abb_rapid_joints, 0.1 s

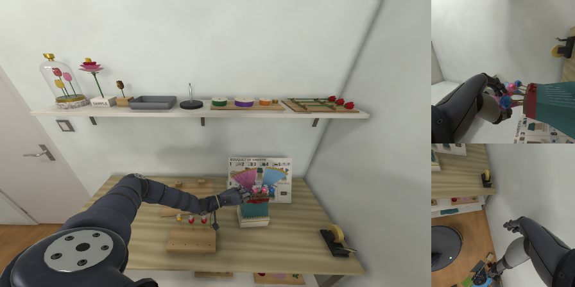R joints -46 83 60 131 86 -96 50, 331 -380 443, -41 11 -91, 88 -24 -42, 96, tips 15 -12 123, 21 106 124, 4 106 125, -13 107 122, -28 104 102. L joints 51 50 -99 81 -111 -50 128, 607 199 258, 95 -19 -26, 0 80 -60, 35, tips 15 -22 124, 23 -72 125, 6 -71 125, -10 -41 63, -22 -40 57. Torso joints 911. Base. Head 34 32. Camera 124 50 845, 71 48 -52, 56 -83 0
T_ROB_R: MoveAbsJ [-45.8,83.3,60.0,131.4,86.2,-96.0,50.2], vmax, fine, tool0;
T_ROB_R: g_MoveTo 96.0;
T_ROB_R: Set_thumb [14.9,-12.1,123.1];
T_ROB_R: Set_index [21.1,105.7,124.2];
T_ROB_R: Set_middle [3.9,106.3,125.3];
T_ROB_R: Set_ring [-12.5,106.7,121.6];
T_ROB_R: Set_little [-28.2,104.4,102.2];
T_ROB_L: MoveAbsJ [51.1,50.3,-99.2,81.0,-111.2,-49.9,127.8], vmax, fine, tool0;
T_ROB_L: g_MoveTo 34.7;
T_ROB_L: Set_thumb [14.9,-21.9,124.5];
T_ROB_L: Set_index [23.4,-71.8,125.4];
T_ROB_L: Set_middle [5.9,-71.3,125.1];
T_ROB_L: Set_ring [-9.8,-40.6,63.0];
T_ROB_L: Set_little [-22.0,-40.4,56.7];
Set_torso [911.1];
Set_base [0.0,0.0,0.0];
Set_head [34.2,31.6];

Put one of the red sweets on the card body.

T_ROB_R: Set_thumb [14.9,-12.0,123.1];
T_ROB_L: MoveAbsJ [51.1,50.6,-99.2,81.4,-111.2,-49.8,127.6], vmax, fine, tool0;
T_ROB_L: g_MoveTo 38.1;
T_ROB_L: Set_thumb [14.9,-19.9,124.5];
T_ROB_L: Set_index [23.4,-72.8,125.4];
T_ROB_L: Set_middle [5.9,-73.2,125.0];
T_ROB_L: Set_ring [-9.8,-40.3,65.5];
T_ROB_L: Set_little [-21.8,-40.0,57.4];
Set_head [34.0,31.6];
